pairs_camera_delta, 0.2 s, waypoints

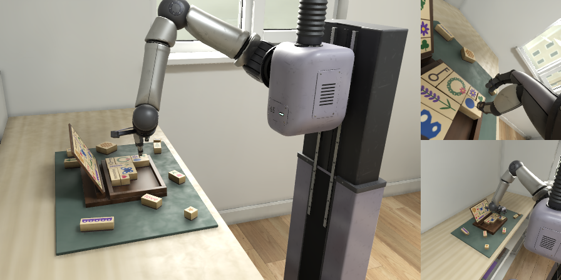R -219 24 1272, -8 80 59, -19 -60 78, 33, tips 12 16 105, 20 62 105, 6 62 105, -8 34 55. Base. Camera 580, 3 -93 -37

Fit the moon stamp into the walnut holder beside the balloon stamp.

position x=+11 y=-19 z=+65 rotation rx=-1.4 ry=+1.1 rz=+0.1 grip=+1 thumb thumb_x=+0 thumb_y=+0 thumb_z=+0 index index_x=+1 index_y=+0 index_z=+0 middle middle_x=+0 middle_y=+0 middle_z=+0 ring ring_x=+0 ring_y=+0 ring_z=+0 | base forward=+0 left=+0 turn_left=+0.0
